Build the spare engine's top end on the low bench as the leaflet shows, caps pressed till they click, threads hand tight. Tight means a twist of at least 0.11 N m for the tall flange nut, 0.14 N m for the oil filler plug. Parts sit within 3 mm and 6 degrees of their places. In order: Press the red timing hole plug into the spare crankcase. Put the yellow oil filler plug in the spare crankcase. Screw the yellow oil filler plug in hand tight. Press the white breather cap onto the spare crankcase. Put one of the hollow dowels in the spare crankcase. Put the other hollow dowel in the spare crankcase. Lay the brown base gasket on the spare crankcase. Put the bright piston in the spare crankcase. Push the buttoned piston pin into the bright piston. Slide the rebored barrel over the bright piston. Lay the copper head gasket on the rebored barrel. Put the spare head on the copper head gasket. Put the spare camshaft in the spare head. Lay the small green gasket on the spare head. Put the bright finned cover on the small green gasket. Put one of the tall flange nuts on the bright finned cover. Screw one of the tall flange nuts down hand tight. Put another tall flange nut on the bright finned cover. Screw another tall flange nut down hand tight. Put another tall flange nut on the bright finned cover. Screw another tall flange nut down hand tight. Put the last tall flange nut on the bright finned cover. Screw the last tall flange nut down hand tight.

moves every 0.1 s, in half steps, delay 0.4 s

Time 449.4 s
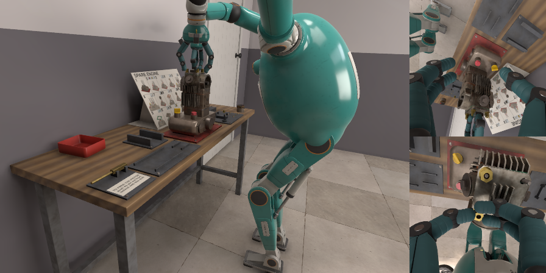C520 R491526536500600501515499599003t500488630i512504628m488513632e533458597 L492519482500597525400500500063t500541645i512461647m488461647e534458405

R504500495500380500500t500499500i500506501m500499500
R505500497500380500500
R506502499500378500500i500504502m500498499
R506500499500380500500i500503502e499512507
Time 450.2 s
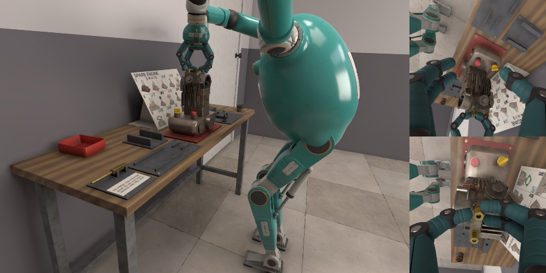C520 R493526534500600501400500503011t500485630i512512630m488514631e530466598 L491519482500597525400500500063t500541645i512461647m488461647e534459405

R503500505500380500500
R501500506500380500500e498514506
R499500507500378500500
R499500504500378500500m500499500
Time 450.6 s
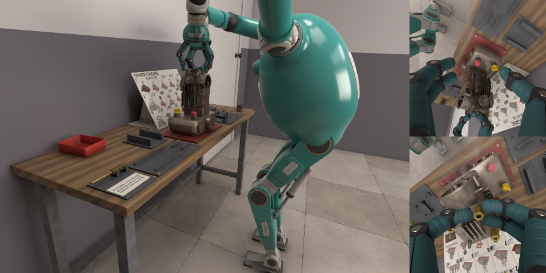C520 R494525535500600501427501431012t500485630i512513630m488514631e530468599 L491519482500597525400500500063t500541645i512461647m488461647e534459405

R499500504500378500500e499508502
R496500505500380500500
R495500503500380500500
R495502503500378500500e499510502
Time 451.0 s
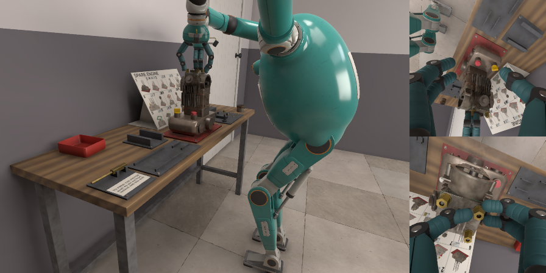C520 R494525536500600501519501402012t500485630i512513630m488514631e530472601 L492519482500597525400500500063t500541645i512461647m488461647e534459405

R495500503502380501500
R494500501502380501500
R494500498500378500500
R494500498500386500500e498504496
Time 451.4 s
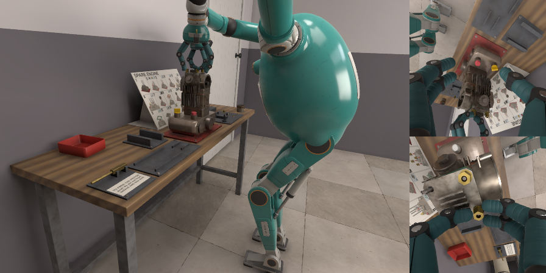C520 R493526537500600501583500444011t500485630i512513630m488514631e529474601 L492519482500597525400500500063t500541645i512461647m488461647e534459405

R496500499500430500500
R499500502500474500500
R500500500
hold
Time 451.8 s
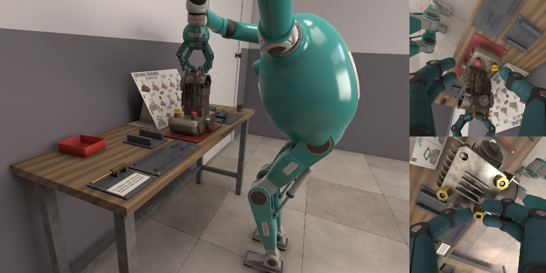C520 R492525537500600501596500529011t500485630i512513630m488514631e529476601 L492519482500597525400500500063t500541645i512461647m488461647e534459405

Rt500504500i500496500
R500500500500504500500t500505500i500495500
R500500500500506500500t500505500i500495500
R500500500500512500500t500499500i500495500
R502502501500526500500i500495500
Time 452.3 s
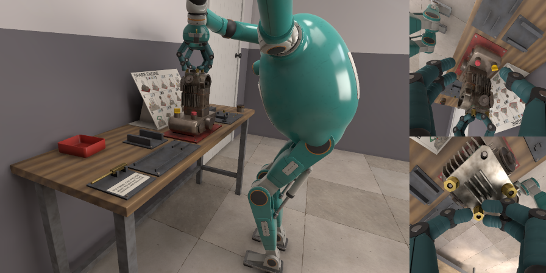C520 R492525537500600501588500548011t500485630i512513630m488514631e529476600 L492519482500597525400500500063t500541645i512461647m488461647e534459405

R503502503500562500500t500501498i500500499m500498499
R504502501500598500500t500505497i500499498m500496498e503490505
R506500499500616500500t500507496i500498497m500494497
R506500499500620500500
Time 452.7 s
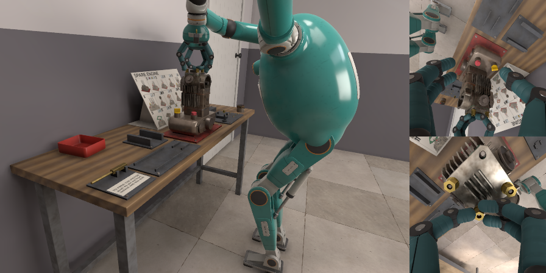C520 R492525537500600501591500541006t500488630i512507631m488514631e529476600 L492519482500597525400500500063t500541645i512461647m488461647e534459405

R508500499500622500500t500506497
R507500498500622500500t500506497i500499500e501488498
R505500497500620500500m500494497
R505500494500620500500t500506497i500499500
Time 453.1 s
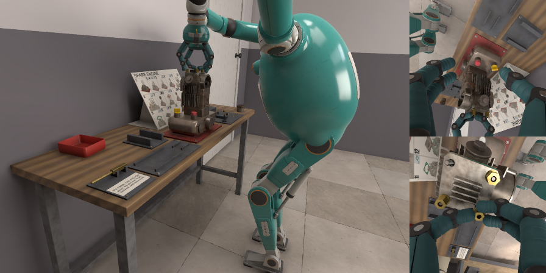C520 R492526537500600501596501472004t500489629i512505628m488513631e529474601 L491519481500597525400500500063t500541645i512461647m488461647e534459405

R503500493498620499500m500493497e501488496
R501500493498620499500e502482494
R501500493500620500500
R499500492500620500500
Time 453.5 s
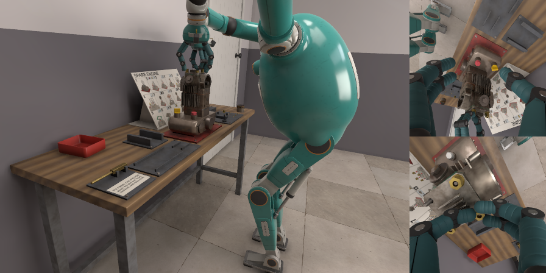C520 R493526536499600502538502407002t500489629i512504628m488514631e530472601 L492519482500597525400500500063t500541645i512461647m488461647e534459405

R498500493500622500500e502486494
R495500493500622500500
R494500495500622500500
R493500497500622500500e504484495
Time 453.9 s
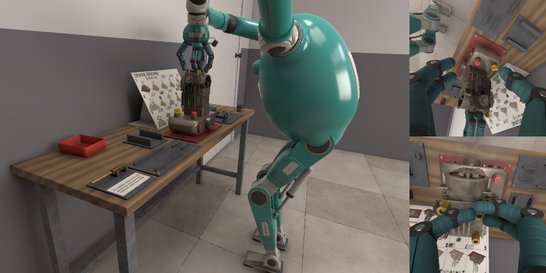C520 R494526535500600502462501407002t500489629i512503628m488513631e530470600 L492519482500597525400500500063t500541645i512461647m488461647e534459405

R491500498500620500500e505478494
R493500499500622500500e503480493
R492500501502620501500
R492500504502622501500
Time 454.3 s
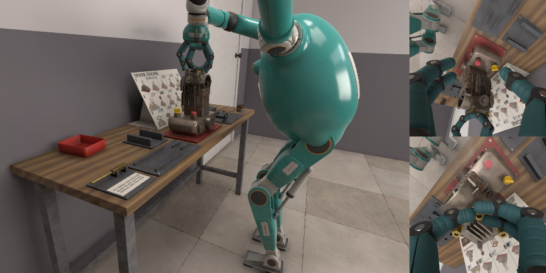C520 R493526534501600501402501483002t500489629i512503628m488513631e530466598 L492519482500597525400500500063t500541645i512461647m488461647e534459405

R493500505500622500500e507480501
R495500506500622500500e508474499
R497500507500620500500
R498500506502612501500
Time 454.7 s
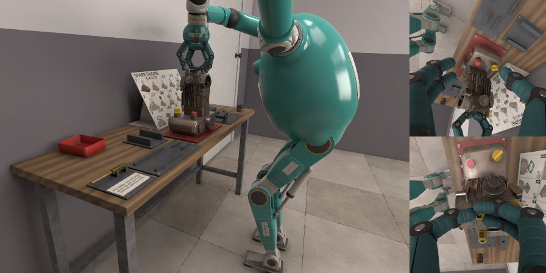C520 R492526534501600501418500557002t500489630i512503628m488513631e531463597 L492519482500597525400500500063t500541645i512461647m488461647e534459405

R499500504502572501500
R500500503500526500500
hold
hold
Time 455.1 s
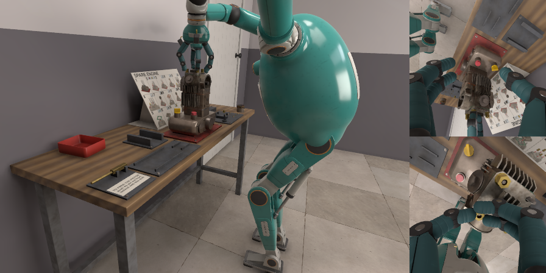C520 R491526535501600500493500600002t500489630i512503628m488513631e532459597 L492519482500597525400500500063t500541645i512461647m488461647e534459405

R499500502500488500500t500503498m500496498
R500500500500470500500t500500499m500499500
R501500498500434500500t500498500i500502500m500502500
R501500496500398500500t500497500i500503500m500503500e496514502
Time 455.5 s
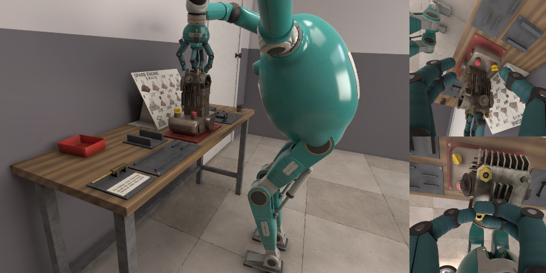C520 R491526536500600501525499597002t500489630i512503628m488513631e533458597 L491519481500597525400500500063t500541645i512461647m488461647e534459405

R504500495500382500500t500497500i500504500m500504500
R504500495500378500500m500502500
R505502497500378500500i500505501m500499500e495520503
R505500497500380500500i500506502m500497500
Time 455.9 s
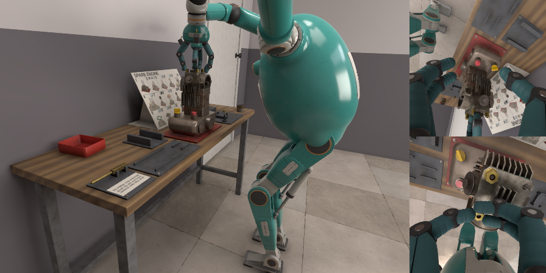C520 R491526535500600501491499600004t500488630i512504628m488514631e532460597 L491519482500597525400500500063t500541645i512461647m488461647e534459405

R505498497500380500500
R506502499500380500500i500504502e496516505
R506500502500378500500
R506500502500380500500
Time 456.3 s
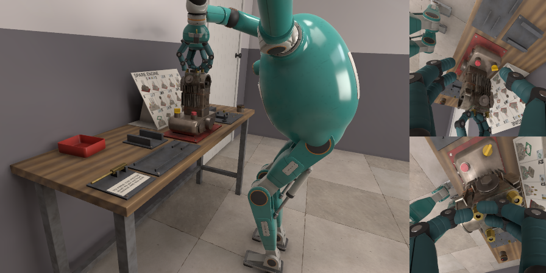C520 R492525534500600501417500555010t500485630i512508628m488516631e531464598 L491519482500597525400500500063t500541645i512461647m488461647e534458405

R505500504500380500500e498512506
R503500503500378500500
R502500504500380500500
R502500504500378500500e499510504
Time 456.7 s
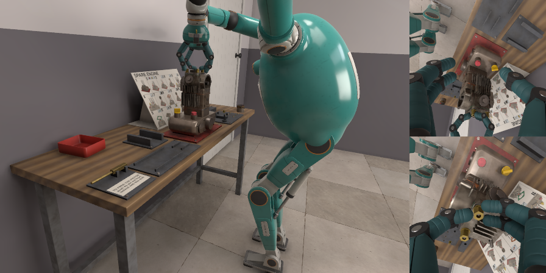C520 R493526534500600501405500470011t500485630i512513630m488514631e530468599 L492519482500597525400500500063t500541645i512461647m488461647e534459405

R499500507500380500500
R499500507500380500500
R498502506500378500500
R496500505502378501500e499508502
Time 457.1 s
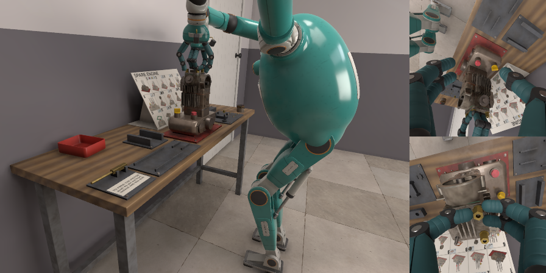C520 R494525535500600501454501411011t500485630i512513630m488514631e530470600 L492519482500597525400500500063t500541645i512461647m488461647e534459405

R496500505502380501500
R495500503500380500500m500500499
R494500501500380500500e498508499
R494500501500380500500
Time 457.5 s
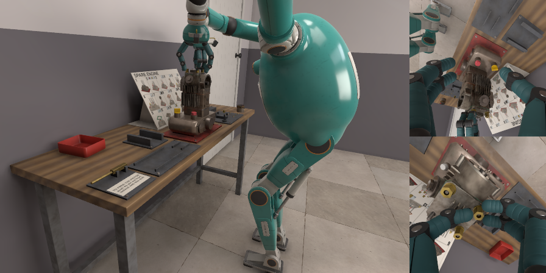C520 R494526536500600501541501409011t500485630i512513630m488514631e530473601 L492519482500597525400500500063t500541645i512461647m488461647e534459405

R496500499500378500500
R494502498500386500500e498506496
R496500499502428501500
R498498499502472501500
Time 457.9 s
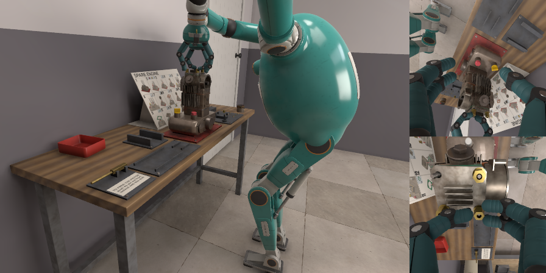C520 R492525537500600501599501484011t500485630i512513630m488514630e529475601 L492519482500597525400500500063t500541645i512461647m488461647e534459405

hold
R500500500
Rt500504500i500496500m500496500
R502502501500504500500t500505500i500495500
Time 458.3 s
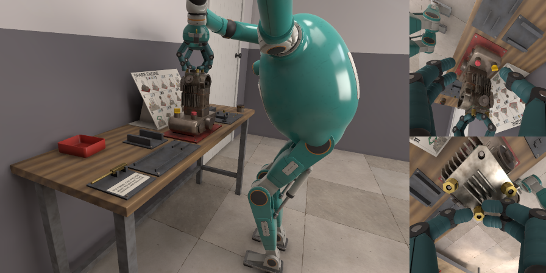C520 R491525537500600501588500548011t500485630i512513630m488514630e529476600 L492519482500597525400500500063t500541645i512461647m488461647e534459405

R502502501498508499500t500505500m500500501
R499500502498514499500t500499500i500495500m500501500
R500502500500524500500t500499499i500495500
R503502503502562501500t500501499i500500499m500498499
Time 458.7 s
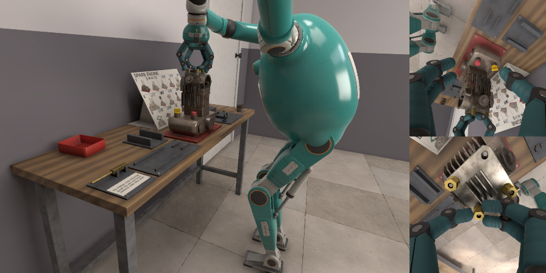C520 R492525537500600501588500548008t500487630i512512630m488513630e529476600 L492519482500597525400500500063t500541645i512461647m488461647e534459405

R506500502500598500500t500504498i500500499m500496499
R506500499500616500500t500506497i500499498m500495498e503488503
R506500499500620500500m500494498
R505500497500622500500i500497498m500494497
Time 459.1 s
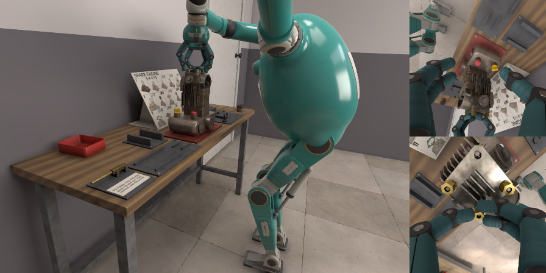C520 R492526537500600501597500525005t500487630i512506630m488514631e529476601 L492519482500597525400500500063t500541645i512461647m488461647e534459405

R505502497498622499500t500506497i500498499e500490497
R504502495500620500500m500493497
R502502494500622500500
R501502493500622500500i500499500e503488497
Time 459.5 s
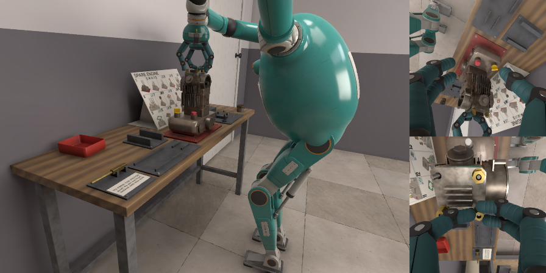C520 R493525537499600501587501451003t500489629i512506629m488513631e529474601 L492519482500597525400500500063t500541645i512461647m488461647e534458405

R501502493500622500500
R498502493500622500500
R497502495498620499500e501486493
R495500493500620500500
